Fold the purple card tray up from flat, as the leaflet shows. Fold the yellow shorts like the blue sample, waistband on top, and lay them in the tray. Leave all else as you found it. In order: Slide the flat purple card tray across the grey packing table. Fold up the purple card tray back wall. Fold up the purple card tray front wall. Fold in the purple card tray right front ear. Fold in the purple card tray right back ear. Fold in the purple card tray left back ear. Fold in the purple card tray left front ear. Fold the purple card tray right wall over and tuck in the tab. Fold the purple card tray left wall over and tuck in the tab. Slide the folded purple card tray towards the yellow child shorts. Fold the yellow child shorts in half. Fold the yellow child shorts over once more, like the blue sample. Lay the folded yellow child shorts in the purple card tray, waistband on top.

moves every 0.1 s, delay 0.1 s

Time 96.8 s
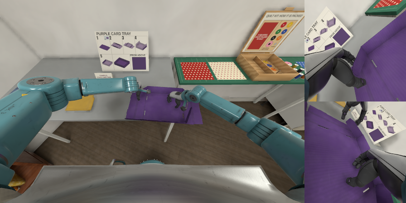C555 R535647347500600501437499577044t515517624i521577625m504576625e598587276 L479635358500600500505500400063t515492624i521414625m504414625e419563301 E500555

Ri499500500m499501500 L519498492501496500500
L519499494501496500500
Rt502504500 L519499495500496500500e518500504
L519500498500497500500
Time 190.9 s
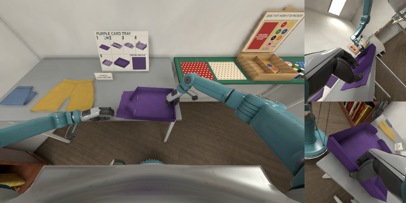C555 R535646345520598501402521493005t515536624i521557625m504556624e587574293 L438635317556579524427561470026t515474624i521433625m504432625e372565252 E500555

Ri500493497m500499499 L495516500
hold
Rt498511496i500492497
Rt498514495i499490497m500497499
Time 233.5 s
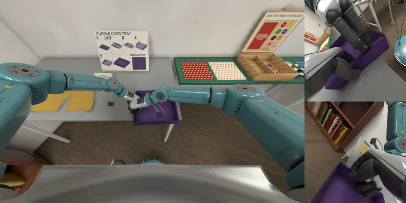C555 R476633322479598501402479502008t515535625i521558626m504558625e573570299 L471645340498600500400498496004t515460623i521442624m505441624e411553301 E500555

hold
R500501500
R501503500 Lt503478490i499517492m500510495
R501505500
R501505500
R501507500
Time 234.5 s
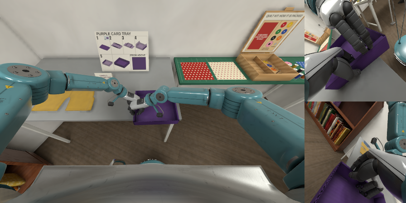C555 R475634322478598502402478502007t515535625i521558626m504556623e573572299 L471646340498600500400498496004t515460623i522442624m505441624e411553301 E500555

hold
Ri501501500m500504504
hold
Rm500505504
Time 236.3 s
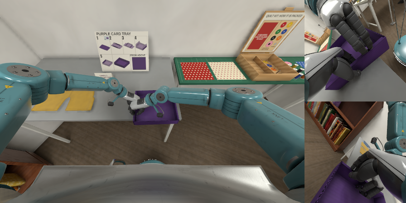C555 R475634322478597502403478502008t515535625i521559626m504557625e573572299 L471645340498600500400498496008t515462623i522440625m505439624e411553301 E500555

R503503500t500493500i500507500m500520505e501495502
R505493500t500487500i500513500m500522504 Lt501497499
R509482503499502499500t500484500i500517500m500527502 Lm500501500
R515472505499504499500t500487500m500512497 Lt501496499i499502500
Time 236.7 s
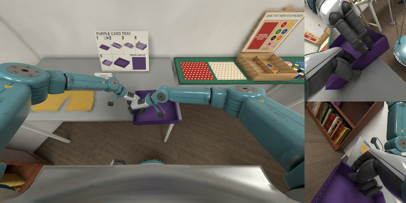C555 R477632322479598501402479503030t515526625i521568626m504576629e576568300 L472645340498600500400498496007t515462623i523440624m505440624e411553301 E500555

R526471509499506498500m500500497 Lt500502501i498498501m499498501
R534475512499508497500m500494498 Lt500499500i498500500m499499500
R540484512499509497500e533481494
R544492510499509497500e534485490
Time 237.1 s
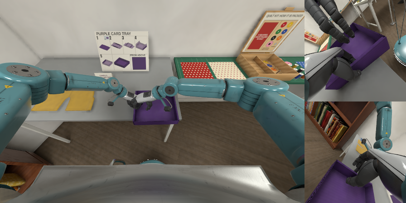C555 R487622326482598502402482511048t515516625i521578626m504581626e584562300 L472645340498600500400498496009t515463623i522439625m504438625e411553301 E500555

R546497509498509497500e533489487 Lt500499500
R546499509498510497500e532492485
R545499509499510497500e530492484
R546500509499509497500e528492483
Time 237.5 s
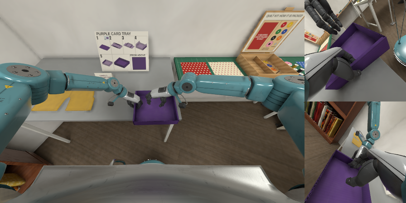C555 R506619330486599502404486525047t515516625i521578626m504579626e599557294 L472645340498600500400498496009t515463623i521439625m504439624e411553301 E500555

R546499509499509497500e526491482 Lm500500501
R546499509499510497500
R545499509498510497500 Lt499500500
R545499510498509497500
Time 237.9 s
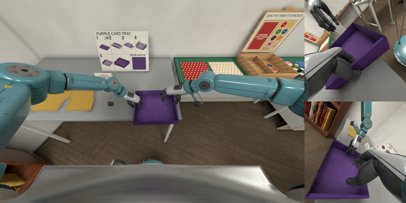C555 R528619334491600503409490540047t515516625i521578626m504579626e613552284 L471645340498600500400498496009t515463623i521439625m504438625e411553301 E500555

R546499510499509497500 Lt499501500i500500501
R546499509499510497500
R546499509499510497500 Lt501501500
R545499510499509497500e513491484 Lt501502501
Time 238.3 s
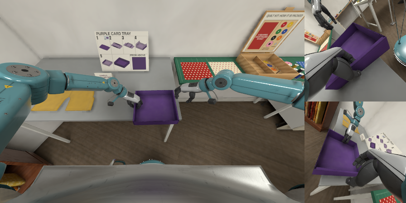C555 R545618337495600502414494551047t515516625i521578626m504579626e619551278 L471645340498600500400498496010t514464624i521439626m504438625e411553301 E500555

R543499509499509497500
R539498508499508497500 Lt500503501
R532499506499506498500 Lt500502500
R523500505499505498500
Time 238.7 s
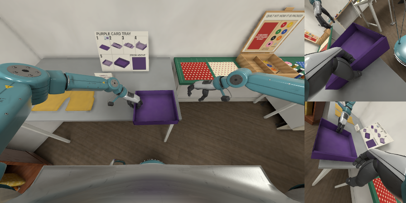C555 R564618341499600501422498562047t515516625i521578626m504579626e624548272 L471646340498600500400498496012t515466624i521439626m504438625e411553301 E500555

R512500503
R504500501
hold
hold
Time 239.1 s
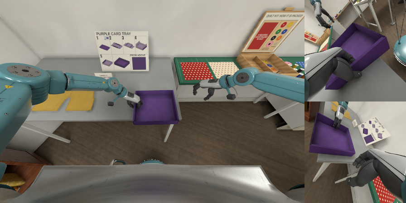C555 R570618342500600500424500566047t515516625i521578626m504579626e625548270 L472646340498600500400498496013t515467624i521439626m504438625e411553301 E500555

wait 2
Lt500495500i500506500m500505500
hold
Lt500495500i500507500m500505500
Lt500499500i500503499m500501500
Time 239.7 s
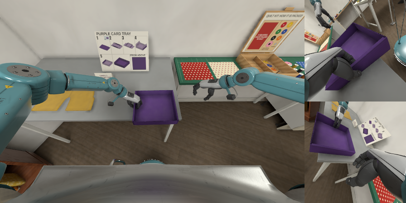C555 R570618342500600500424500566047t515516625i521578626m504579626e625548270 L472645340498600500400498496008t515465625i522443626m504442626e411553301 E500555

Lt501494498i499505498m500501499
Lt501490496i499507497m500502498
Lt501488496i499508497m500503498
hold
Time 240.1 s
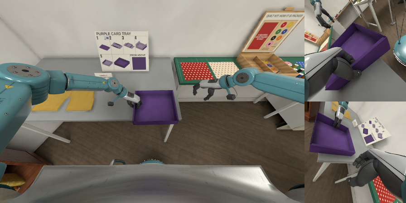C555 R570618342500600500424500566047t515516625i521578626m504579626e625548270 L471646340498600500400498496006t515464624i521444626m504442625e411553301 E500555

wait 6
L500499499
hold
hold
hold
B501503500
B505512500
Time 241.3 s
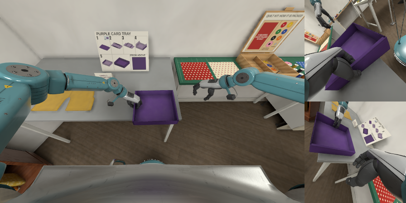C555 R570618342500600500424500566047t515516625i521578626m504579626e625548270 L471645340498600500400498496005t515464624i521444626m504443625e411553301 E500555

B510524500
B515536500
B519546500
B521552500
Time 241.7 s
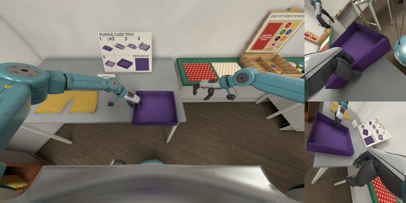C555 R570618342500600500424500566047t515516625i521578626m504579626e624548270 L471645340498600500400498496005t514464624i521444626m504442625e410552301 E500555

B522555500
B522555500
B521553501
B519547501
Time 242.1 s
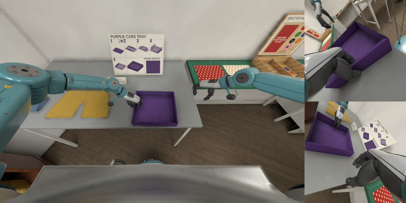C555 R570618342500600500424500566047t515516625i521578626m504579626e625548270 L472645340498600500400498496005t514463624i521444626m504442625e411553301 E500555

R501500500 B516538500
B511527500
B506514500
hold
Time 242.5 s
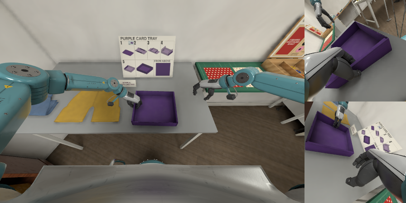C556 R570618342501600500424501566047t515516625i521578626m504579626e625548270 L472646340498600500400498496005t514464624i521444626m504442625e411553301 E500555

hold
hold
hold
hold
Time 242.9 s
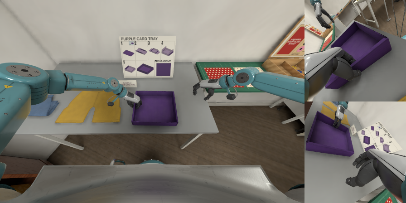C555 R570618342500600500424500566047t515516625i521578626m504579626e624548270 L471645340498600500400498496005t514463624i521444626m504442625e410553301 E500555

hold
hold
Lt501494499i500504499m500502500
Lt500499500i500501500m500501500
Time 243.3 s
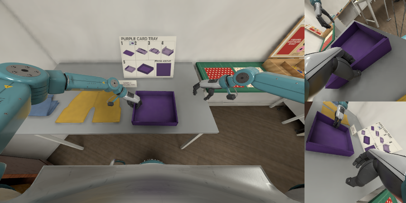C555 R570618342500600500424500566047t515516625i521578626m504579626e625548270 L471645340498600500400498496005t514464624i521444626m504442625e411553301 E500555

Lt500501500i500499500m500499500
Lt500501500i500498500m500498500
Lt500502499m500497499
Lt500502500i500497500m500497500
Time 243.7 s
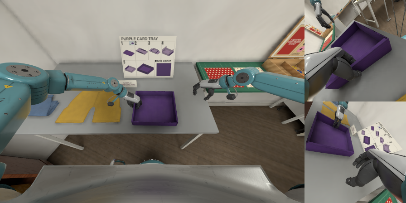C555 R570618342500600500424500566047t515516625i521578626m504579626e625548270 L471645340498600500400498496009t514466625i521442626m504440625e411553301 E500555

Lt501508500i500491500m500492500
Lt501513500i500486499m500488500
Lt501516500i500483499m500485500
hold
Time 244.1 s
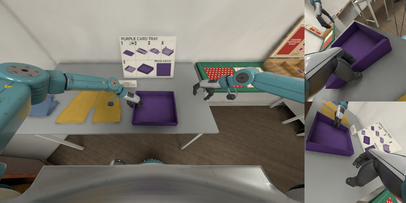C555 R570618342500600500424500566047t515516625i521578626m504579626e625548270 L471645340498600500400498496029t515475624i521431626m504431625e411552301 E500555

hold
hold
hold
hold
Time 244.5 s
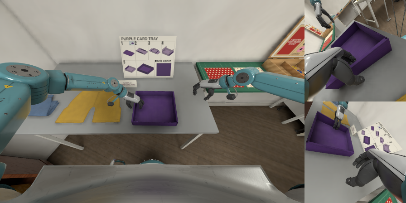C555 R570618342500600500424500566047t515516625i521578626m504579626e625548270 L471645340498600500400498496047t515484624i521422625m504422625e411552301 E500555

L500497500
L500492500
L500486500
L500480499
L499474500
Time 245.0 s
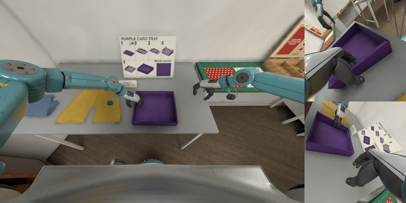C555 R570618342500600500424500566047t515516625i521578626m504579626e625548270 L471642340498600500400498496047t515484624i521422625m504422625e410550301 E500555

L498472499
L494475496
L485482491
L477488487500499499500
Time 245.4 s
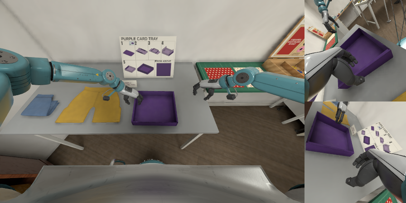C555 R570618342500600500424500566047t515516625i521578626m504579626e625548270 L470631339498600500400498496047t515484624i521422625m504422625e406541300 E500555

L474492485
L475495484
L475499483499499500500e475501482
L475502483e475504480
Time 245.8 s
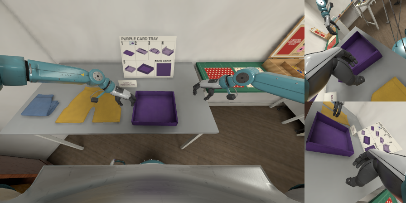C555 R570618342500600500424500566047t515516625i521578626m504579626e625548270 L460627333499600501400499495047t515484624i521422625m504422625e396537294 E500555

L475504482e477505480
L476504482500500499500e477506478
L478503483e478507477
L481502486
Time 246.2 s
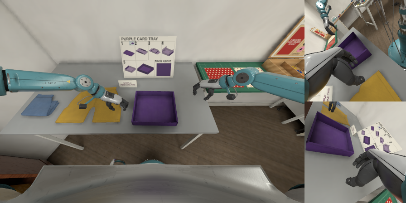C555 R570618342500600500424500566047t515516625i521578626m504579626e625548270 L448629324500600500400500494047t515484624i521422625m504422625e383540283 E500555

L485502489
L490502492499500500500
L495501497
hold
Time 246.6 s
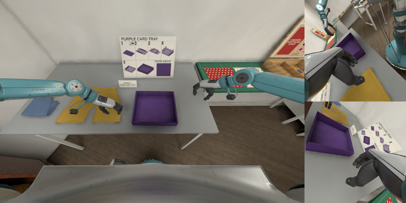C555 R570618343500600500424500566047t515516625i521578626m504579626e625548270 L443630320500600500400500494047t515484624i521422625m504422625e380540279 E500555

hold
L500500500
hold
L501500500
L503500500 B501501502
L504500500 B501502503
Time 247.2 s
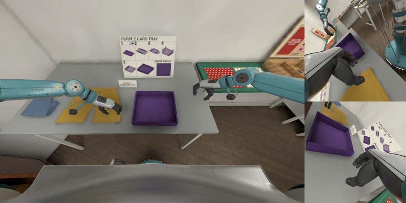C555 R570618343500600500424500566047t515516625i521578626m504579626e625548270 L443630320500600500400500494047t515484624i521422625m504422625e380540279 E500555

L505500500 B502503503
L506500499500501500500 B502503503
L508500499 B502504504
L509500499500501500500 B503505506
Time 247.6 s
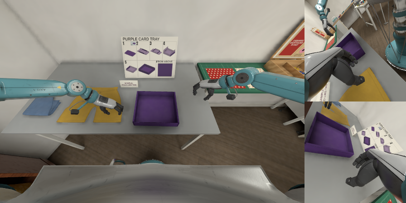C555 R570618343500600500424500566047t515516625i521578626m504579626e625548270 L445630320500600500400500494047t515484624i521422625m504422625e381540280 E500555

L510500499500501500500 B504506506
L511501499500502500500 B504506507
L513500498500502500500 B504506508
L514500497500502500500 B504507508
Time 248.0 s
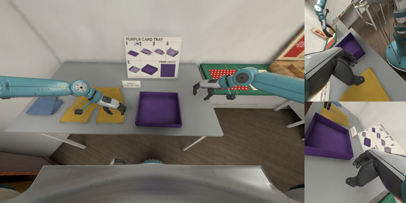C555 R570618342500600500424500566047t515516625i521578626m504579626e625548270 L449630320500600500400500496047t515484624i521422625m504422625e383540283 E500555

L515500498500502500500 B505508508
L515500498500502500500 B505509509
L516500498500502499500 B506509511
L518500497500502499500 B506509511
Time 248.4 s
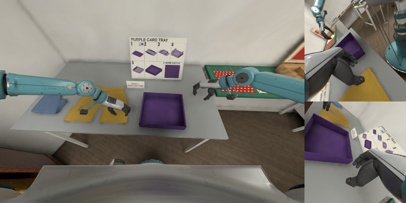C555 R570618342500600500424500566047t515516625i521578626m504579626e624548271 L456630319499600500400499500047t515484624i521422625m504422625e386539287 E500555

L519500497500502500500 B506510511
L520500496500503500500 B506511512
L520499496500503500500 B507511513
L521500495500503500500 B507512513
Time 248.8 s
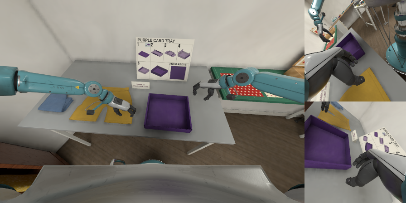C555 R570618343500600500424500566047t515516625i521578626m504579626e624548270 L463630317500600500400500503047t515484624i521422625m504422625e391539291 E500555

L522500495500503500500 B507512513
L522500495500503500500 B508512513
L523500495500503500500e515500510 B508513514
L524500495500503500500 B508513515
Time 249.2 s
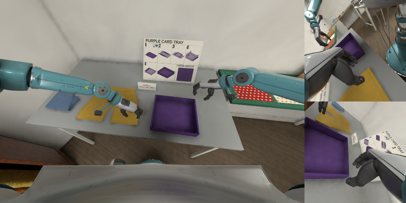C555 R570618343500600500424500566047t515516625i521578626m504579626e623548271 L474630315499600500400499508047t515484624i521422625m504422625e399538297 E500555

L524500493500503499500 B508513515
L525499493500503500500 B508514515
L525500493500503500500 B509514515
L525500493500503500500 B509514516
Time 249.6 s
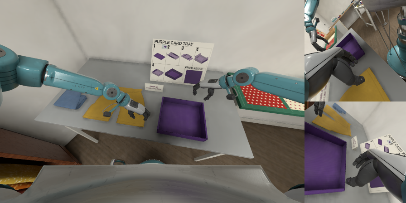C555 R570618343500600500424500566047t515516625i521578626m504579626e624548270 L483630313500600500401500512047t515484624i521422625m504422625e406537301 E500555

L525500492500503500500 B509514516
L525500491500503500500 B508514516
L525500491500504499500 B508514516
L526500491500504499500 B509515516
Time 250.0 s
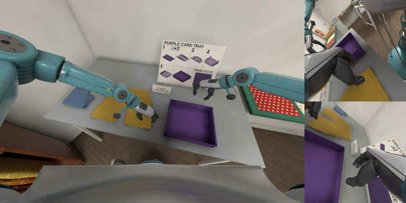C555 R570618342500600500424500566047t515516625i521578626m504579626e625548270 L494630309499600500401499516047t515484624i521422625m504422625e417535305 E500555

L526500490500503500500 B509515516
L525500491500503500500 B509515516
L525499490501503500500 B509514516
L525500489500504500500 B509514516
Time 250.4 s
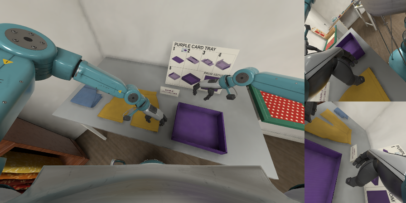C555 R570618342500600500424500566047t515516625i521578626m504579626e623548271 L506630305500600500402500522047t515484624i521422625m504422625e430534308 E500555

L524500489500504500500 B509514516
L524500489500503499500 B508514516
L523500489500503500500 B508514516
L523500489500503500500 B508514515
